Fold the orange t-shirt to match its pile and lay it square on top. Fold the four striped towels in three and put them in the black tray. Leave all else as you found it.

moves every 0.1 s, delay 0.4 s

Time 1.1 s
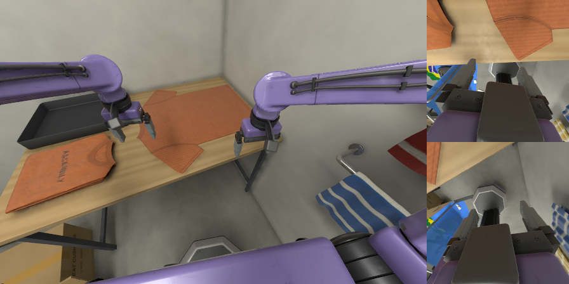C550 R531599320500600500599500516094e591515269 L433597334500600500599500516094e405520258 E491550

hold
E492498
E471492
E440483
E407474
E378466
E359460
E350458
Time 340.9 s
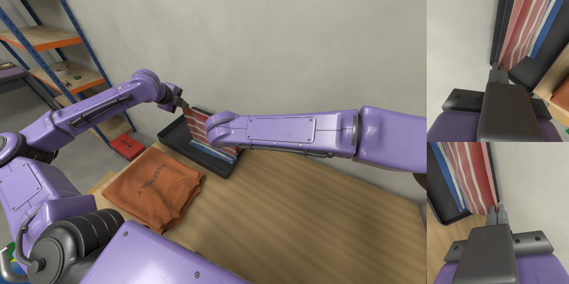C548 R515595355518560578534422553006e571533269 L468593384537572559462570439002e385570300 E522548

L500500500
hold
hold
hold
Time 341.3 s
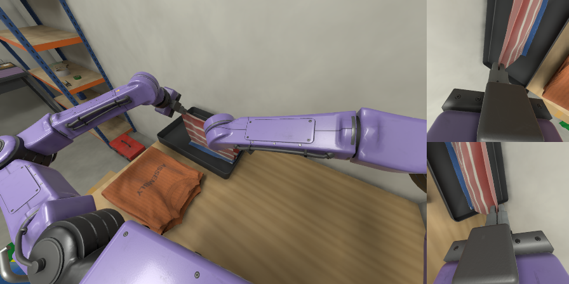C548 R512598351515567573537428558006e572534270 L466596380534577554459564435002e384571298 E522548

hold
hold
hold
hold
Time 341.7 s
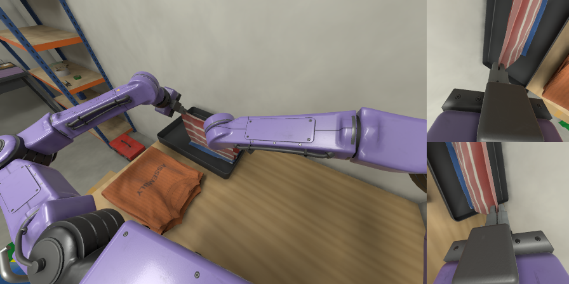C548 R512598351515567573537428559006e572534270 L466597380534577554459564435002e384571298 E522548

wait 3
R502501502 L502501502
R504503505 L504502505
R507505509 L506504509
R510506512 L508506512
R512508515 L510508515
R513509517 L511509516
R512510517e506513507 L512510517
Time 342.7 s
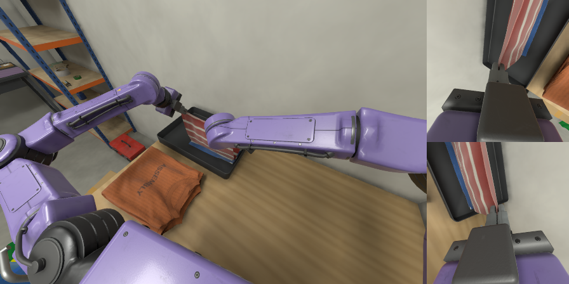C548 R513599353515567573537428558006e572535270 L467597381534577554459564435002e385570300 E522548

R512511517 L511511517
R511513517501500499500 L511513517
R511513517 L511513517
R510514516 L510513516
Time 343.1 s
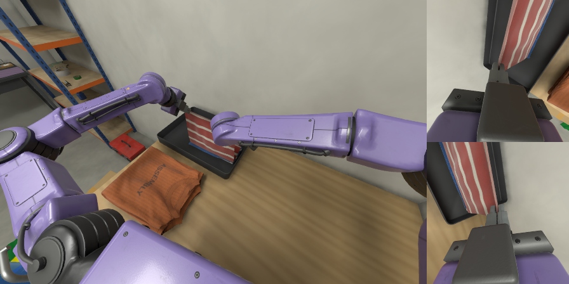C548 R517602357515567573537428559006e573537272 L470600386534577554459564435002e388568303 E522548

R511514516501500500500 L510514516
R511515516502500500500 L510515516
R510516515e502514507 L510516515
R510516515501500499500e501515507 L510515515e513504512
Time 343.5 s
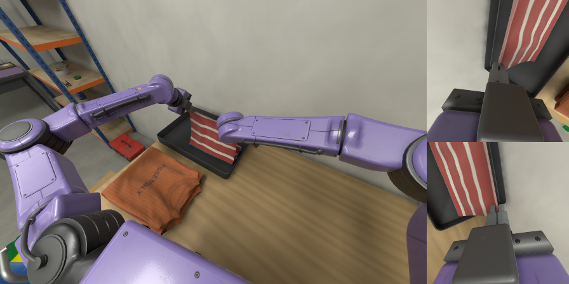C548 R521607365516566573537427558006e574543275 L475605394534577554459564435002e394566309 E522548

R510516515501500499500e500515507 L510515515
R510516515e499514506 L510515515
R510515515501500499500e499513505 L510515515
R510515515e499514505 L510516515
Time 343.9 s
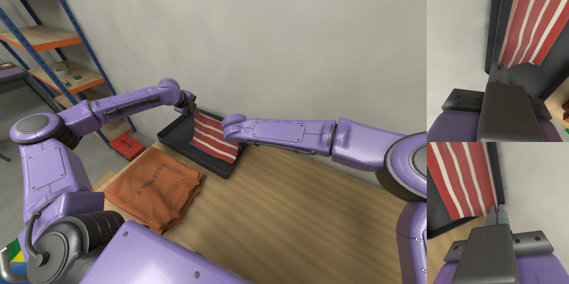C548 R525612370516565574537426557006e574546277 L478610399534577554459564435002e397566313 E522548

R509516514501500500500 L509516515
R510516514501500500500 L509516515
R509517514 L509516514
R509516514501500499500 L509516514
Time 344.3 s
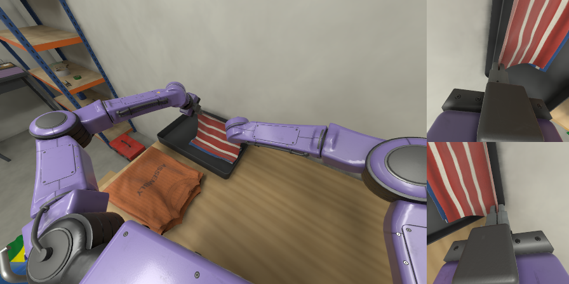C548 R529618376517564575536425556006e574552279 L482616405534577554459564435002e403567317 E522548

R509517514 L509516514
R509516513501500499500 L509515513
R507514511 L507513511
R506511508501500500500 L505510508
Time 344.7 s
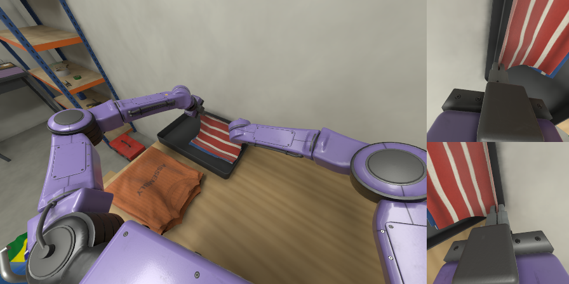C548 R532625382517564575535425556006e573559281 L486623411534577554459564435002e410569322 E522548

R504507505 L503507505
R502503503 L503504503
hold
L500500500
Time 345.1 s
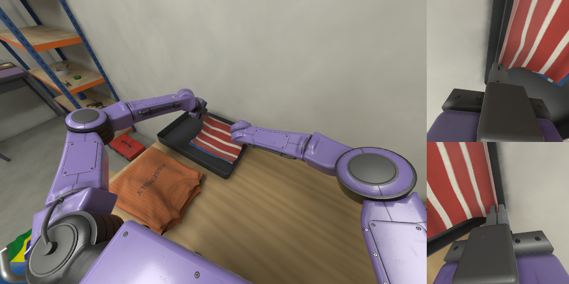C548 R535630387518563576535424555006e571563283 L489628415534577554459564435002e414570324 E522548

R500500499
hold
hold
hold
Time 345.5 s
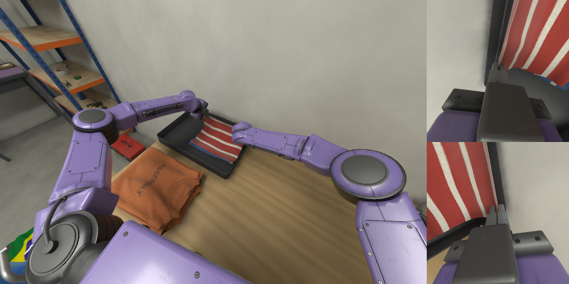C548 R536632388518562576535424554006e571565283 L490630417534577554459564435002e417571325 E522548

hold
R499502499 L499502498
R498504498499499501500 L498505497
R497507495498499501500 L496508495499500501500
R496508493497500502500e503505501 L494510493498500502500
R494510490496500503500 L493511489498500502500
R493510488495500503500 L492511486498500502500
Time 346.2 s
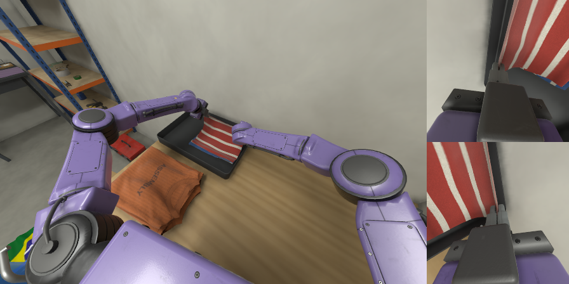C548 R536633388518562576535424554006e571564283 L490630417534577554459564435002e416571325 E522548

R492510486495500503500 L491510485497500502500
R491509485495500503500 L490509484
R490509484495500503500 L490509484497500501500e487505494
R490509485494500503500 L489509484497500502500
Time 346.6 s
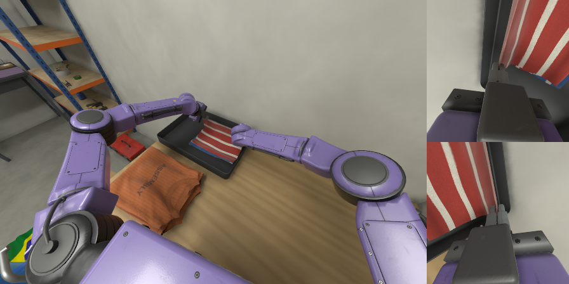C548 R534636385515566573537427558006e572566283 L487634414533578553458562434002e414572324 E522548

R490510485494500504500 L490510484497500502500
R491511486494500504500 L490512485497500502500
R492511486494500504500e504505500 L491513485497500502500
R492512486494500504500 L492513486496500502500
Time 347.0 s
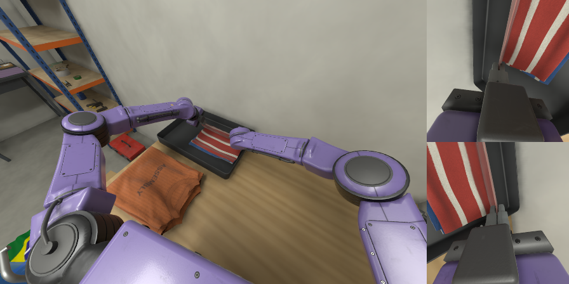C548 R531639380513570570539432562006e572565283 L484637408532580551457560432002e410572322 E522548

R492512487494500504500 L492513486496500502500
R492512488494500504500 L491514486496500502500
R492513487494500504500 L491514486496500503500
R492513487494500504500 L491514486496500503500
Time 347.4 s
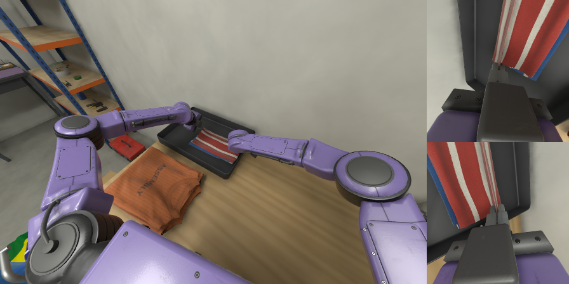C548 R528643375510576564542439567006e573566283 L480642403530583548456556430002e406573320 E522548

R493512488495500503500 L492512487497500502500
R494510490496500502500 L493511489498500502500
R495507492497500502500 L495508491498500501500
R497505494 L496506494
